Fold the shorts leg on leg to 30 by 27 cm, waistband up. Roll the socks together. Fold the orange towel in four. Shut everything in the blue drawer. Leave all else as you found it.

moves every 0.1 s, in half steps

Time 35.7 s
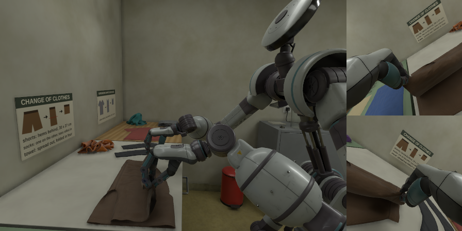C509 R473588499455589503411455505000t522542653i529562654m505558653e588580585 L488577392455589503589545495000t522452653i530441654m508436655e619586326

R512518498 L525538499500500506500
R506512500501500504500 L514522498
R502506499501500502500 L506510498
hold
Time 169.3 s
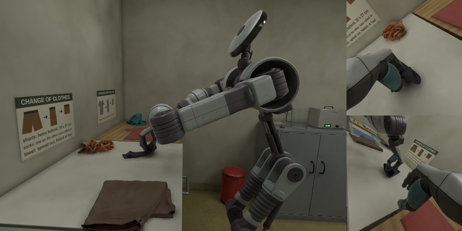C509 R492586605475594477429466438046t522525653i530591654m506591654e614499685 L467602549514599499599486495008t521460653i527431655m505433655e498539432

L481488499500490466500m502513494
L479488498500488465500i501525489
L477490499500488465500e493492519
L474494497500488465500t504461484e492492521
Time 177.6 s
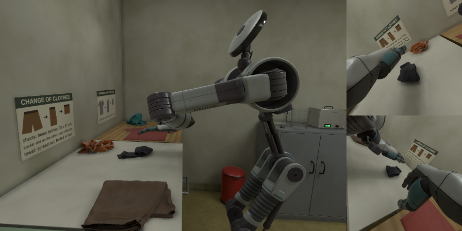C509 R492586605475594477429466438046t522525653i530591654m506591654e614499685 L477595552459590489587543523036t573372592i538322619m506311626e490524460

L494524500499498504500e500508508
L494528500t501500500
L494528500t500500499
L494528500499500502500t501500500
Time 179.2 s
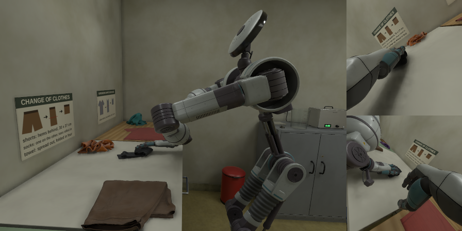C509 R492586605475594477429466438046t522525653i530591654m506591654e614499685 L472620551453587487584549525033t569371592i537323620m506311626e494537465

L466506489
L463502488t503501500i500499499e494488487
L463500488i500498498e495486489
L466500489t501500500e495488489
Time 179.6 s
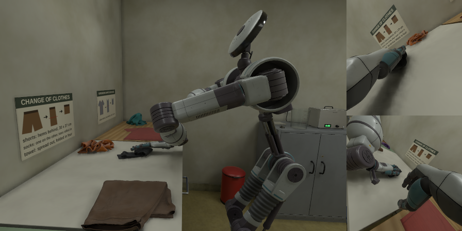C509 R492586605475594477429466438046t522525653i530591654m506591654e614499685 L464622548453587486584549525036t573372592i538322619m506311626e493536463

L466498491e497490488
L468502491e497492490
L468500491
L470500490
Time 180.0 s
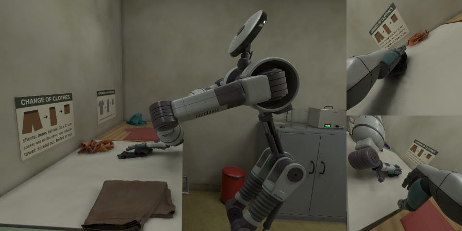C509 R492586605475594477429466438046t522525653i530591654m506591654e614499685 L457622547453587487584548525035t573372592i537322619m506311626e492534461

L470500490
L472500492
L475500493
L475500493e497490497
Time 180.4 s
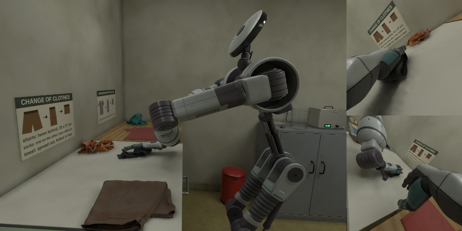C509 R492586605475594477429466438046t522525653i530591654m506591654e614499685 L452622545453587487584548525035t573372592i537322619m506311626e492533458

L475500493
L477500494
L479500494
L484500496
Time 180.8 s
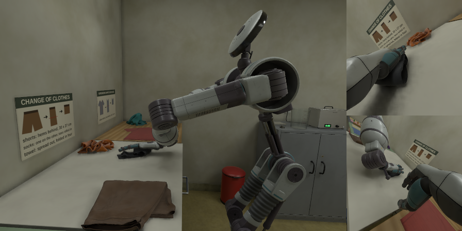C509 R492586605475594477429466438046t522525653i530591654m506591654e614499685 L447622544453587487584548525035t573372592i537322619m506311626e492532458

L491500497
hold
hold
hold
L500506500
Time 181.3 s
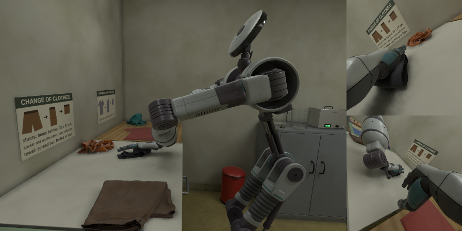C509 R492586605475594477429466438046t522525653i530591654m506591654e614499685 L446622543453587487584549525035t573372592i537322619m506311626e492532457

L500512500
L498516499498500501500
L496512499
L491506498
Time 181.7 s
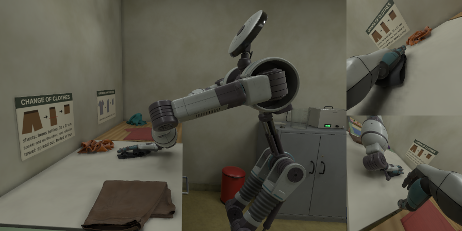C509 R492586605475594477429466438046t522525653i530591654m506591654e614499685 L446624543453587486584549525035t573372592i537322619m506311626e492534458

L487502498e498494501
L479502494e498492499
L477502492
L475500493
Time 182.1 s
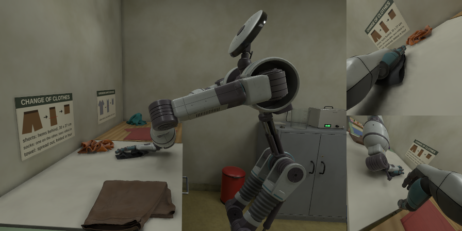C509 R492586605475594477429466438046t522525653i530591654m506591654e614499685 L442625542453587486584549525035t573372592i537322619m506311626e492533458

L475500493e504510486
L475500493e507518481
L476502490e507520481
L477500494t499500500
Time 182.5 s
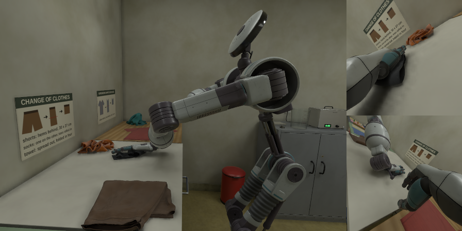C509 R492586605475594477429466438046t522525653i530591654m506591654e614499685 L437625541453587486584549525035t573372592i537322619m506311626e493535455

L479502494
L478500496500500500500t499500500
L479500494
L482500495
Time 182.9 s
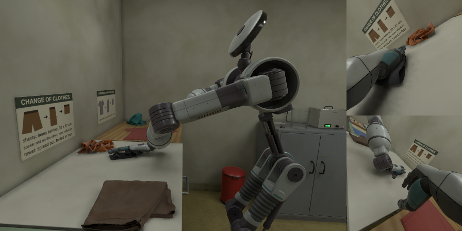C509 R492586605475594477429466438046t522525653i530591654m506591654e614499685 L433625540453587486584549525035t572372592i537322619m506311626e493535454

L484500494
L484500494
L486500496
Lt500500501
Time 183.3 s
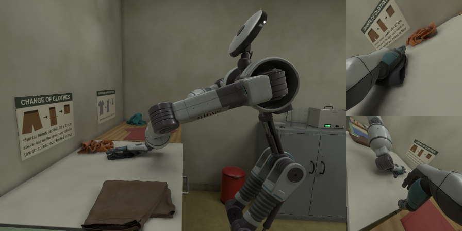C509 R492586605475594477429466438046t522525653i530591654m506591654e614499685 L430625538453587486584549525035t572372592i537322619m506311626e493535453

L498502499
Lt500500501
Lt501500500
Lt499500500
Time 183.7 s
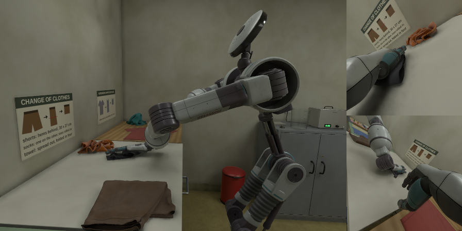C509 R492586605475594477429466438046t522525653i530591654m506591654e614499685 L430625538453587486584549525036t573373592i537322619m506311626e493535453

hold
Lt500500499
hold
L501492502
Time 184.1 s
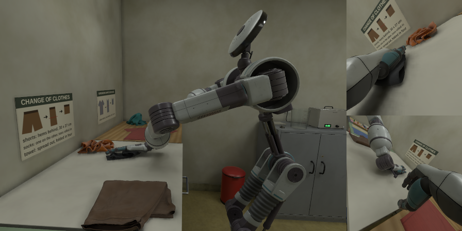C509 R492586605475594477429466438046t522525653i530591654m506591654e614499685 L430625538453587486584549525036t572372592i537322619m506311626e493535453

L501478502e495482497
L500464500e492472494
L499456498e491470492
L500452500499500498500t499500500e492470488
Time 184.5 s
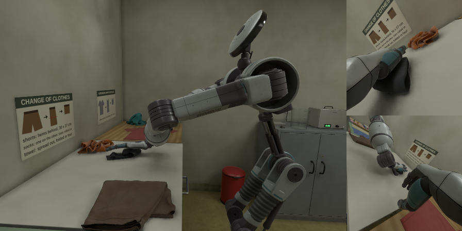C509 R492586605475594477429466438046t522525653i530591654m506591654e614499685 L430619538453587486584549525036t573372591i537322619m506311626e492531452

L498446501501500496500e491468484
L502444501502502493500e492464479
L506442500504502486500e494462473
L511440503506502484500t500499500e496460472
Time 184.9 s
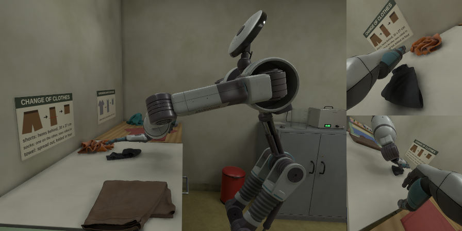C509 R492586605475594477429466438046t522525653i530591654m506591654e614499685 L430608539458590488586544524036t572372591i537322619m506311626e490524448

L516444504505502482500e496462474
L521450506505502482500e496468478
L523452506503502482500e496470480
L523458508504502484500t501501500e497474482
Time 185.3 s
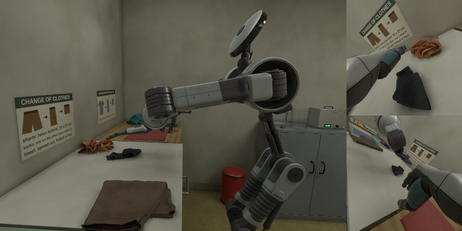C509 R492586605475594477429466438046t522525653i530591654m506591654e614499685 L435597540469595492591532525035t573372591i537322619m506311626e490517443

L523462506502502487500e500478485
L516472506503502491500t499500500e501486489
hold
hold
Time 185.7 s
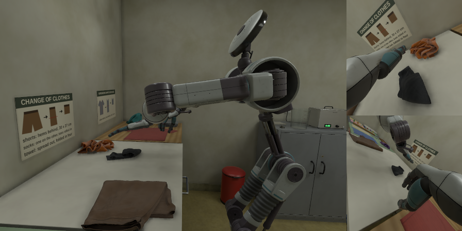C509 R492585605475594477429466438046t522525653i530591654m506591654e614499685 L438592541475597494593526524036t573372591i537322619m506311626e490514441

L500502500
hold
Lt501500500i500501500
Lt513509505i499507507m500502503
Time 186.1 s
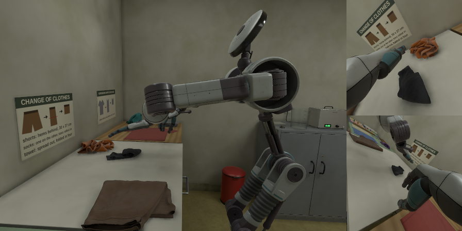C509 R492586605475594477429466438046t522525653i530591654m506591654e614499685 L438592541475597494594526524035t572372591i537322619m506311626e490514441

Lt527539525i496520519m500516514
Lt517575547i494533525m500531523
Lt477604556i495531520m500546523
Lt430606539i496526513m500541514
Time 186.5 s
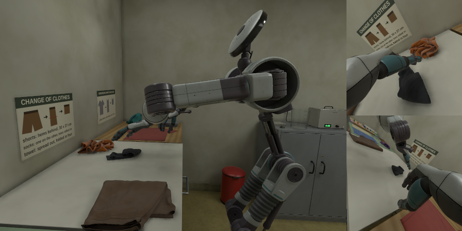C509 R492586605475594477429466438046t522525653i530591654m506591654e614499685 L438592541475597494594526524070t593440636i532357648m506342648e490514441

Lt436569517m500528506
Lt456537500
Lt483514496
Lt491500499i500499500m500503500
